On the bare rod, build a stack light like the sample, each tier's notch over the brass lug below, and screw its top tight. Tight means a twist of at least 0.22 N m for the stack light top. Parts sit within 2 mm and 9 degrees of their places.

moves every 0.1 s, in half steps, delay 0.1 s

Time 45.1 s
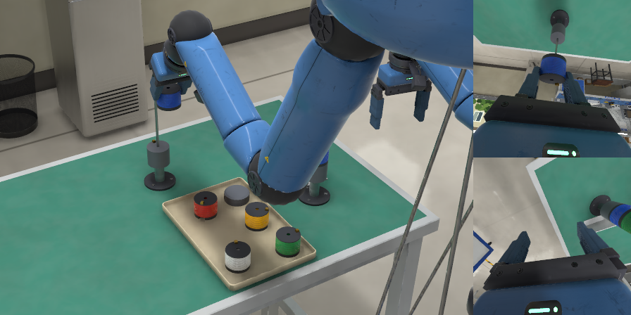C534 R589717611500600500405500468094e625681544 L466693606484581556404500472048e516678513

L468488549502570500500
L475496539500558500500
L484510523500536500500
L496524509500516500500
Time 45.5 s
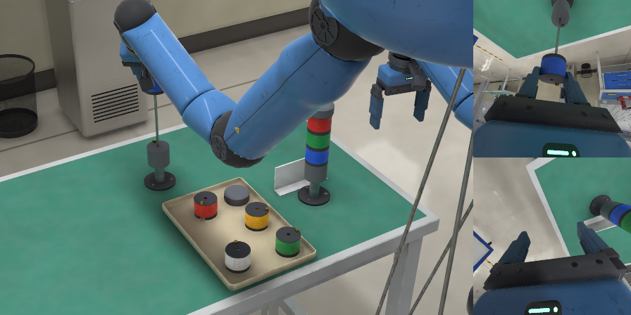C534 R588717611500600500405500468094e625681544 L460693615509581558401501514048e503669522

L500518500
hold
hold
hold
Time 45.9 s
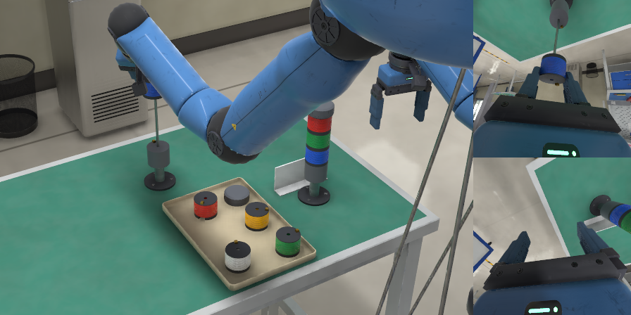C534 R589717611500600500405500468094e625681544 L460695615510581558401500517048e503669522

L502504502500502502500
L505508503500504502500
L502510502500504500500
L500512500
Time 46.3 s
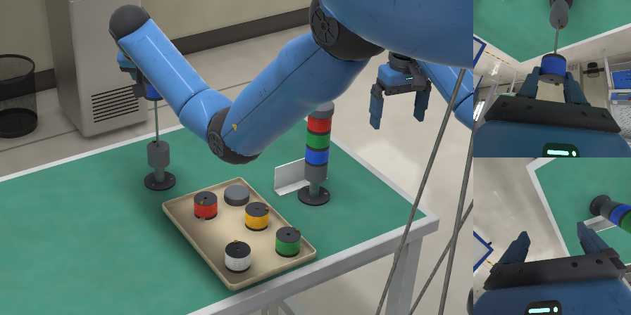C534 R589717611500600500405500468094e625681544 L460697615511581558402500519048e503669522

L500520498
L502526498
L502538500
L500550500
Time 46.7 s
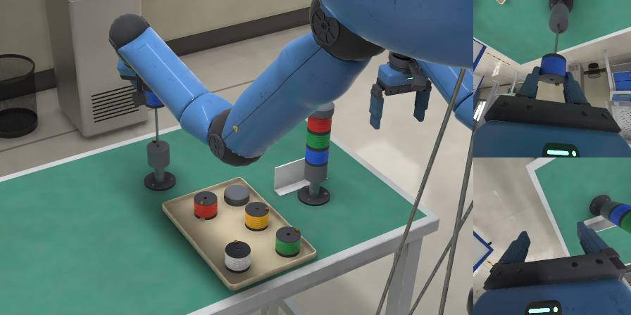C534 R589717611500600500405500468094e625681544 L461703615511581558402500519048e504670521

L500554500
L500554498
L500554498
L500554498
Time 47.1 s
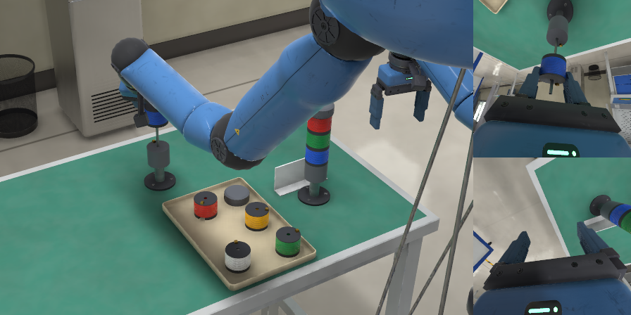C534 R589717611500600500405500468094e625681544 L460716615511581558402500519048e505671520

L500554500
L500550500
L502536500
L502520498
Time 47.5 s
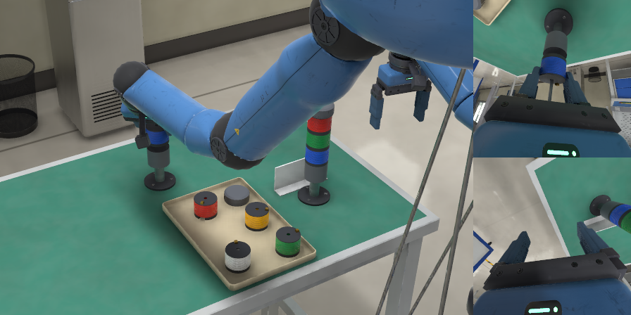C534 R589717611500600500405500468094e625681544 L460726615511581558402500519048e505671520

L500512498
L500508500500500500528
hold
hold
